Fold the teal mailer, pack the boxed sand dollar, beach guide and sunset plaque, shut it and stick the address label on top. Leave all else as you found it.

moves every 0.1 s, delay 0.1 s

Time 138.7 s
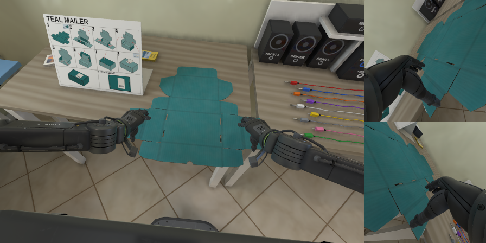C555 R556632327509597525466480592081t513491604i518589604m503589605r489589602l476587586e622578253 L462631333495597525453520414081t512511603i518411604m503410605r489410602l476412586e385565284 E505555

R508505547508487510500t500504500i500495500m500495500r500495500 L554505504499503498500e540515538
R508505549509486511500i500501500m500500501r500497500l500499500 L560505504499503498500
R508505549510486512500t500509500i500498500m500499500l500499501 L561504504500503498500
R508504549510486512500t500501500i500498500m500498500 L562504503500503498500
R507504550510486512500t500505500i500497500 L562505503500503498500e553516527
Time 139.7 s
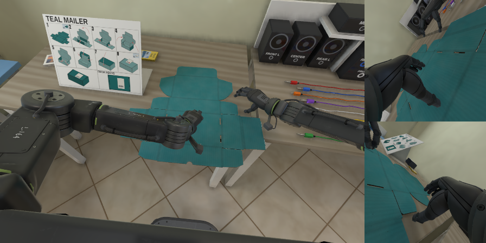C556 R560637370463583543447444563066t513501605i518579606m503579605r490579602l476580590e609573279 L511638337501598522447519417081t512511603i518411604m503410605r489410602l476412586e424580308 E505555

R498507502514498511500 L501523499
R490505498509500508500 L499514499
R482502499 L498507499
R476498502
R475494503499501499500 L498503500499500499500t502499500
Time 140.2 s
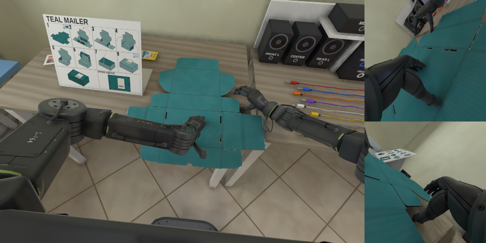C555 R557639374450568553453427550066t513500605i518579606m503579605r490579602l476580590e602583282 L513646338501597522447520417081t511511603i518411604m503410605r489410602l476412586e428585308 E505555

R476485503496500496500 L498503502493500500500
R476477503493500493500 L498503503486500501500
R472475505491500492500t504502501 L499502504482500502500e504484509
R467479506490500491500t506503501 L499502504483500501500t503497501e505484509
R464486506490500491500 L499501503488500500500t503496502m502501501e503488506
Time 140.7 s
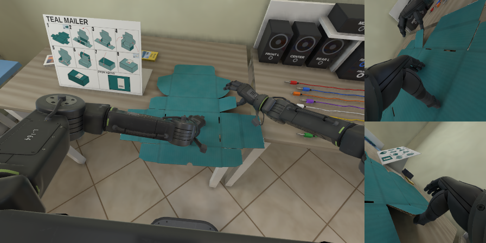C555 R547633375455575548449434555068t510499604i518579606m503579605r490579602l476580590e603578284 L513647338500600509447508415081t511512602i518411604m502410605r489410602l476412586e428582310 E505555

R463492506490500490500t503502500 L499501501494500500500t503495502
R462500505491500492500 Lt500499501
R463507505492500493500 Lt499501500
R466514504494500494500 Lt498502499
R470520504495500495500
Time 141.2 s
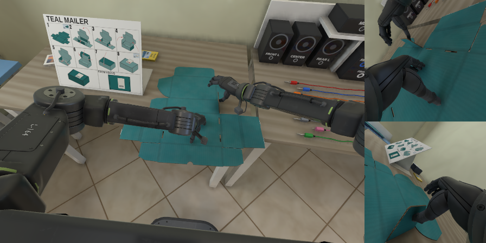C555 R531631377466587536441450563066t513501604i518579606m503579605r490579602l476580590e597570293 L513646339500600500447500415081t514509604i518411604m503411605r489410602l476412586e429578311 E505555

R475524503496500496500
R481524502
R489518500 Lm501499501
R495509500500501499500 L499503499
Rt501501501
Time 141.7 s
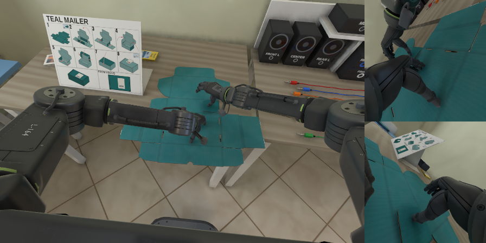C555 R521640379471590531438457566066t513500604i518579606m503579605r490579602l476580590e587574298 L514646339501600500447500415081t513510603i518411604m504411605r489410602l476412586e429578311 E505555

R499504500500500500500 Lm501500501
Rt502500501
hold
hold
R497504502499500500500t502495500i500504500m500504500r500504500l500503499 L496495507502495499500t500496502i500502501m500503501r500503500l500502501
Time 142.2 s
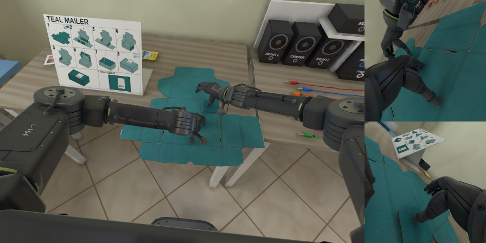C555 R521640379472591530438459566065t512501605i518579606m503579605r490579602l476580590e586573299 L513646339501600500447500415081t513510603i518411604m504410605r489410602l476412586e429578311 E505555

R494504504498499499500t503488498i500509499m500510500r500508500l500507496 L491487514506489497500t500494501i500508501m500508500r500508500l500506503
R492503504498499498500t503486497i500509499m500510500l500507496 L486479522509486495500t500495501i500510501m499510499r500510500l500507504
R492503504498498497500t503486496r500507500 L480476525511487494500i500505500m500503499r500505500
R493503503498498497500t504488496 L471478529512495493500i500503500m500504500r500504500l500501500
R494500503498499498500t505490496 L461482532513504492500i500501500r500502500l500501501
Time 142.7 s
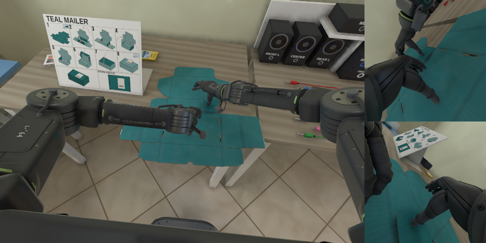C555 R519640380474593527436463567081t511493604i518589604m503589606r489588602l477585587e581568302 L509640345505599510460511409073t513505604i518420605m503419605r490419602l476419589e425579309 E505555

R496487501t505492497 L454485533513512491500t500500501i500502500m500502500e451487482
R498473500500500500500t505496498 L452486533512515491500t500483502i500511501m500506500e452484480
R500464499500500500500t503500500 L451486532512516492500t500497500i500500499m500501500e458486479
R500467496t502502501 L452487533512516492500t500500499i500497500m500499500e466489480
R496481484499504499500t498506503 L452488534512516491500t500506498e473496480
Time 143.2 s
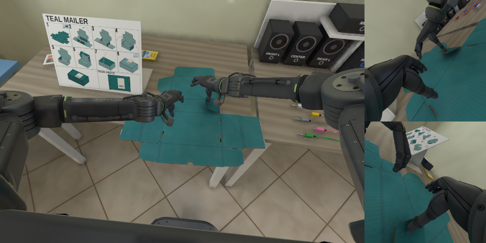C556 R517633380476594525434466567081t516482600i518588605m503589606r489590602l477585587e580559304 L491633360521594526450533420057t513495607i518427606m504424605r490421602l476420590e405573301 E505555

R490496470498507497500t497506503 L453488534511516491500t500499500i500502500m500501500
R485507454498511495500 L453489532511515491500t501484501i500511500m500505500
R482509444498514494500t498502501e522541480 L455491530512515491500t500498500i500501500m500501500
R480510440498516493500e511538484 L463504523513512489500t500504499i500495500m500498500
R479510439498516493500e500531490 L472519515513509488500
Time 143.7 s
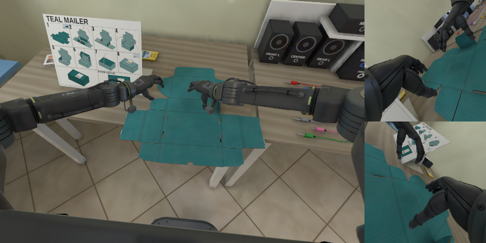C556 R513631366484596524441471575081t514489603i518588605m503589606r489590602l477586587e590567298 L470628376540585535439553441052t513491606i518428606m504425605r490421602l476420590e396574293 E505555

R477512438497516493500e490530495 L482531506512504487500
R479514441497515494500e483528498 L491534499511501488500
R484524455498511495500e482526499 L497524497507499491500
R491532472499507497500e484524497 L500511497
R496533487
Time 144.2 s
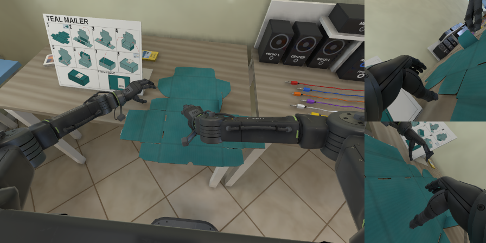C555 R505637341499597523458479588081t513489603i518588605m503589606r489590602l477586587e587580295 L462638380557569545446572457065t513499605i518421606m504422605r490421602l476420590e404592289 E505555

R499527494 L503500499
R500516498 L510500498
L518499498
L524497497500500501500
R501503499498499500500t501500500 L525493498499500502500
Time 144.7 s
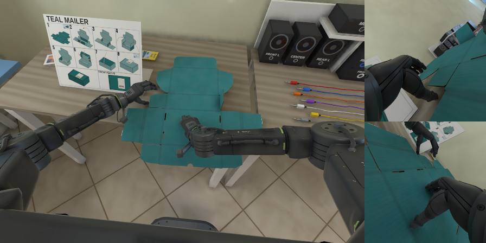C555 R503647338501597523460480589081t512489603i518588605m503589605r489590602l477586587e584586294 L464639380557568546447573457065t513499605i518421606m504422605r490421602l476420590e406594289 E505555

R501503501492500500500 L525484499497500505500
R502502503486500501500m501501500 L525476500494501507500
R502501504482500502500t501503501 L529475500492501509500
R501501504483499502500 L534479500491500511500t505498501
R501501502488499502500t502505502 L537486499491499511500t506498501
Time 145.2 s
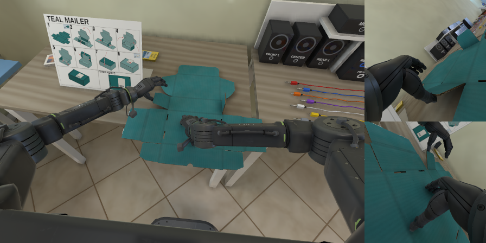C555 R504647339501600509460492591081t512486602i518588605m503590605r489590602l477586587e584583296 L475633380552575541441566453067t509501604i518421606m504422605r490421602l476420590e405587294 E505555

R501502501494500501500 L538492499492499511500t505498500
R501503500t500501501 L537501499493500510500
Rt499499500 L536507500494500508500
L533514499495500507500
L530520499496500506500
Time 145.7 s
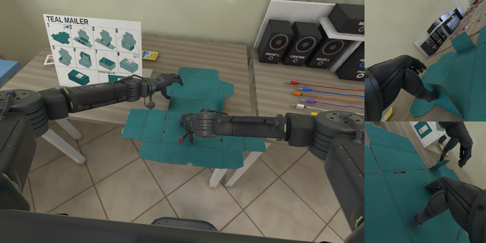C555 R503646339499600500460500592081t513490604i518588605m504590605r489590602l476586587e583581297 L491631380539587531432550446065t514499604i518421606m504422605r490421602l476420590e412574306 E505555

Rm500500501 L525524498497500504500t500499501
L519525499497500503500
L511518499t499499500
Rm500500502
hold
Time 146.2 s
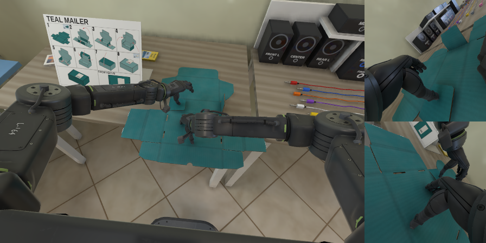C555 R503646339499600500460500592081t513490603i518588605m503590605r489590602l476587587e583581297 L501640380533591526429542443066t514500605i518421606m504422605r490421602l476420590e423575310 E505555

hold
hold
R504492502492500496500t500504501i500497501m501497500r500497500l500498501e497484509 L503504498499501501500t500496500i500502500m500503500r500503500l501508502
R507482503486499493500t500507502i500498501m500499500r500496500e495472514 L504506497498502503500t500493500i500507500m500505500r500505500l501509502
R510481506484494492500t500513503i500495501m500496500 L504506496498503504500i500510500m500505500r500505500
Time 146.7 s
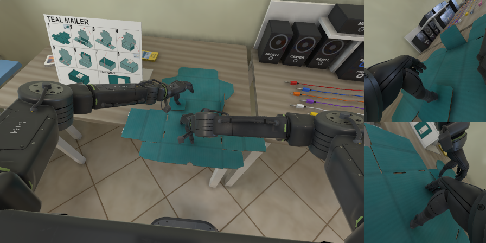C555 R504646339500600498460502592081t513490603i518588605m504590606r490589602l477586587e583580298 L501641380532591525429541443064t512499604i518421606m504422605r490422602l476422590e424574312 E505555

R511487508486489493500t500519503i500492502m500496500 L504505496498503503500t501493501i500504500m500505500r500505500
R513495510489486494500t500497500i500501500m500499500 L504499497498502502500t502493501i500504500m500505500r500505500
R513498512491484495500i500503499m500499499 L504493497499501501500t502492501m500501500r500504500
R514499512493483496500 L501482497t503480498i500509499m500504499
R514499512495483497500t500496499m500499500 L496471494t503467492i500517497m500508498
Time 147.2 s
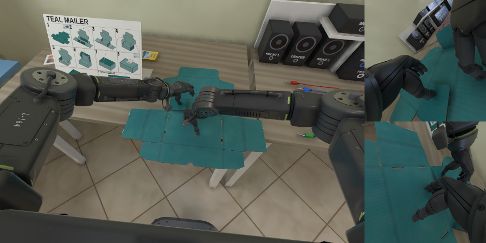C555 R509641342514597479448525582075t513497605i518584606m504586605r490586602l477583588e581570302 L503641378528594520425534444049t512491605i518431606m504430605r490430602l477429592e427568313 E505555

R514499511497482498500 L489465487502497498500t500504500i500499500m500502500
R515499511499481499500 L483464480503495497500
R517500512502481502500 L473470470504492495500t499520503i500490501
R518500512505481505500 L467476461505490494500
R517501510506481507500 L466482455506489493500m500499500
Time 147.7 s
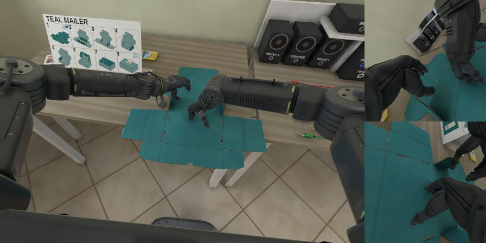C556 R516641348522596480428530563077t513494604i517582606m504585605r490586602l477583588e582569302 L497627372529592525429539441043t512488604i518433605m504432605r490430602l477429592e414560309 E505555

R515502509507481509500 L470486452506490493500e451523458
R513505507507482511500 L478491450506491493500e461523460
R511508505507484513500 L486496449506493493500e471522464
R508512502506485513500 L495500448507495494500
R505514501505487512500 L502503446507497494500
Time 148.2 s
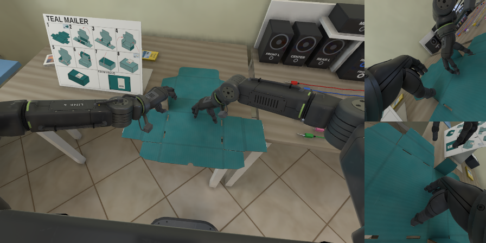C555 R522642353511599495410512541078t512493604i517582606m504585605r490586602l477583588e589573297 L486621351534586538443551435046t512490604i518431605m504431605r490430602l477429592e393569291 E505555

R503515500504492508500 L509508443507499494500
R501515499502496504500 L514511440507500493500
R501512498 L516513439507500493500e503532480
Ri500504499 L518514440507500493500e507533482
Ri500505498m500501501 L521521445507500493500e513537484
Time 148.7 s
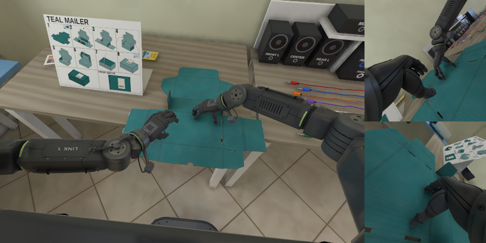C555 R522647354498600501405498531078t512493604i517582606m503585604r490586602l477583588e590580295 L490624327540578549450563440046t512490604i518431605m504431605r490430602l477429592e389583281 E505555

Ri501505498 L524529451507500493500e520542485
Ri501505498 L524536462507500494500
Ri501505498m500502502 L521540472506501495500
Ri501505497 L514540486504501496500
Rt500501500i501506496 L507537498503501497500
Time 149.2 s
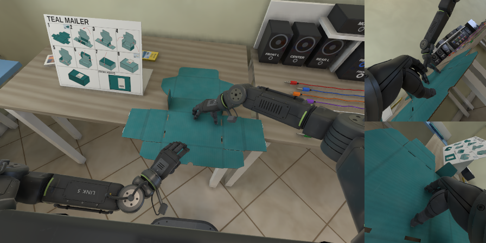C555 R522647355498600501405498531079t512493604i518583606m503585604r490586602l477583588e589580295 L500637307547567557457574448046t512490604i518431605m504431605r490430602l477429592e398600274 E505555

Rt500502500i500507496 L503528511
Ri500504498 L502517519e509503508
Ri500499501 L502497518500500500500e503496510
Rt501502501i500496502 L501480513e496491509
Rt500503501m500503502 L501468510e492488508
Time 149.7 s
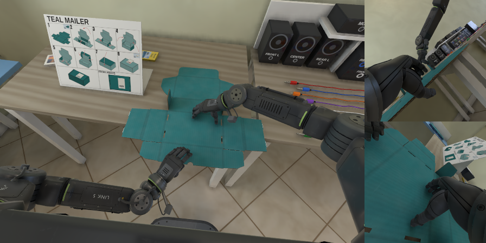C555 R522646355498600501405498531081t513492604i518590603m504585605r490586602l477584588e590580295 L502647311549564559459577451046t512490604i518431605m504431605r490430602l477429592e403604275 E505555

Rt500503501m499503502 L501464511499500501500
Ri500499501 L502466517498500502500
L503469524497500503500t498495500
Rt501503501 L504474531497500503500t497493500
L505480536496500503500t497491500
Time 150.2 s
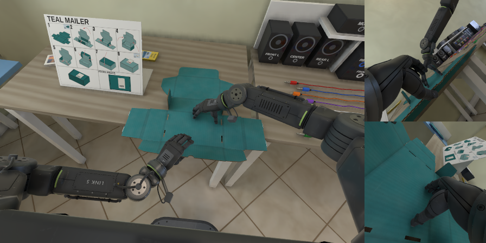C555 R522646355498600501405498531080t512493604i518586605m503585605r490586602l477584588e590580295 L503633317548566557458575449052t515496604i518431605m504431605r490430602l477429592e400598279 E505555

Rm500503502 L505487539496500503500t497490500e506484523
L505494540496500504500t496489500
L506503540494500506500t496490500
Rm501503501 L506509539492500507500t497491500
Rt500504501m500501500 L506515535491500508500
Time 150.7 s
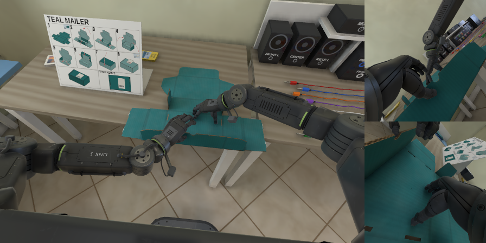C555 R522646355498600502405497531079t512494605i518585606m503585606r490586602l477584588e590580295 L504628332544573552453568444048t513491605i518431605m504431605r490430602l477429592e402592288 E505555

Rt500509502i500498501m500499500 L505517530491500508500t497491499
Rt500514502i499495501m500497500 L503514520493500506500t497493499
Rt500513502
Rt501510502i500497501
R500511499t502507501i500499500 L501505506t496495500
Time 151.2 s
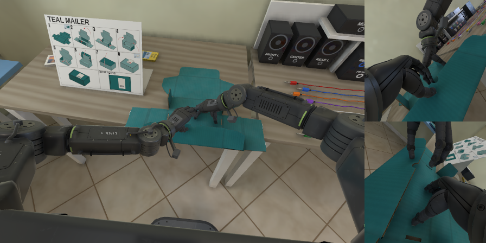C555 R523647355499600501405498531077t511495605i517583606m502586604r490586602l477584588e589580296 L506633342536583542447556436045t514488604i518431605m504431605r490430602l477429592e407588296 E505555

Rt502505501i501500500m502498501 Lt495495500
Rt502504501i500501500
Rt502503501 Lt495495500
Ri500503499m502499501 Lt494496500
Rt502502501
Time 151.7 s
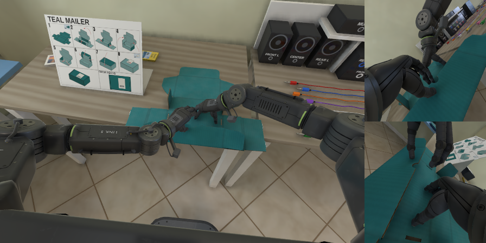C555 R523647355499600501405498531077t511494604i517583606m502585604r490586602l477584588e589580296 L506633342536583542447555436045t514489605i518431605m504431605r490430602l477429592e407588297 E505555

hold
Rt502501500m501500501
Lt493496499
hold
Lt493497499
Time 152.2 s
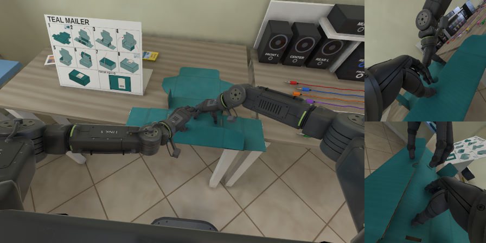C555 R522647355499600501405499531079t511493604i517584606m502585604r490586602l477584588e589580296 L506633342536583542447555436045t514489605i518431605m504431605r490430602l477429592e407588297 E505555

hold
L500504503502500499500t493497500
L498497492506500496500e494506491
L495489478510501493500t492497500
L489486463511501492500
L482487453509501493500t497500500
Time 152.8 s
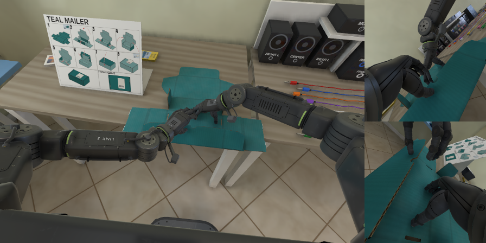C555 R522647355499600501405499531079t512493604i518584606m503585604r490586602l477584588e589580295 L505631337540578548450562440043t508487604i518431605m504431605r490430602l477429592e405589293 E505555

L469493452506501495500t500502500e466500463
L458499456504501496500t501502500e461489461
Rt501502501 L454503466t505503500
L455505475t505502500
L458507482
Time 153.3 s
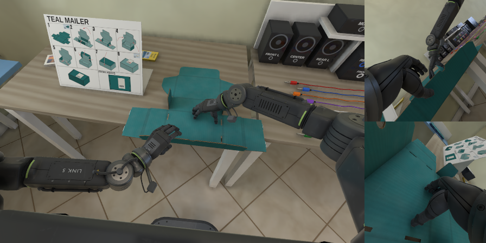C555 R522647355499600501405498531079t512493604i517584606m503585604r490586602l477584588e589580295 L490628318545572553453570445045t509489604i518431605m504431605r490430602l477429592e390588277 E505555

L459510486499500501500t502501500
L460514489499499501500
L461519493498499502500
L461528500497498502500
L464535507495497504500
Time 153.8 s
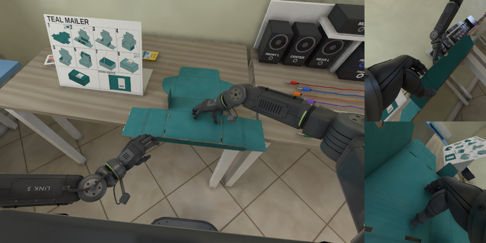C555 R522647355499600501405498531079t512493604i517584606m502585604r490586602l477584588e589580295 L472634313544573552453568444046t512490604i518431605m504431605r490430602l477429592e380579265 E505555

L473530516492494506500
L485518522489492509500e502497509
L497503526486490511500
L506493525484489511500
L511487523482489511500
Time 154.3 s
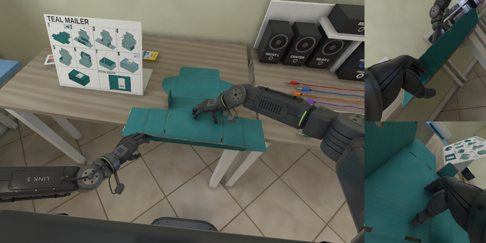C555 R522647355499600501405498531079t512493604i517584606m502585604r490586602l477584588e590580295 L462643321530585544453553430046t512490604i518431605m504431605r490431602l477429592e379576266 E505555

L515485520482490511500
L521485516483490510500
L527487512485490508500
L532489507488491506500
L535491503492493504500e530510536
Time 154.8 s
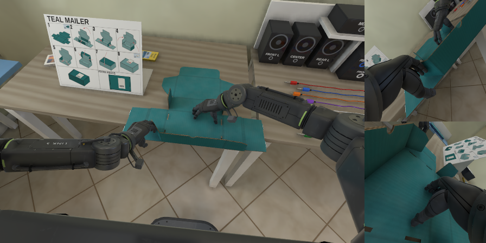C555 R523647355499600501405498531079t512493604i517584606m502585604r490586602l477584588e590580295 L470637328512596525461527412045t512490604i517433605m504432605r490431602l477429592e385576279 E505555

L534494501495499503500i501498500
L530496500497507502500i501497500
L521498501498515501500
L514499502499520501500
L509500502499522501500
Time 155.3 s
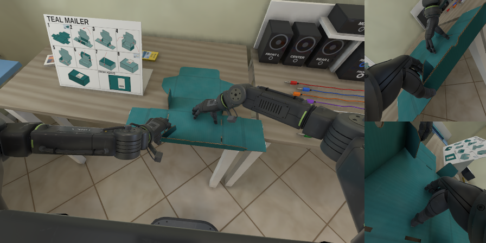C555 R522647355499600501405498531079t512493604i517584606m503585604r490586602l477584588e589580295 L482635328509598517453519414046t512490604i518431605m504431605r490431602l477429592e394578290 E505555

L507500503498523501500
L506500503498523501500
L506500503498523501500e501479510
L505500501498523501500t500499500e504475513
L505500500498523501500
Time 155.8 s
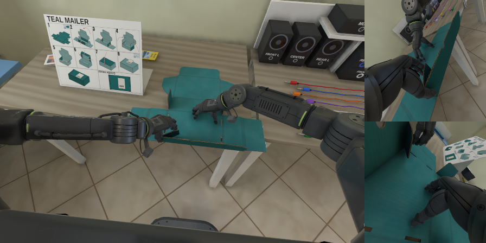C555 R522647355499600501405498531079t512493604i517584606m503585604r490586602l477584588e590580295 L485635329512599511425516435048t513491604i518430605m504431605r490431602l477429592e394571293 E505555

L505500500499523501500
L504500501499521501500
L503500502499514501500t499498500i500501500
hold
hold
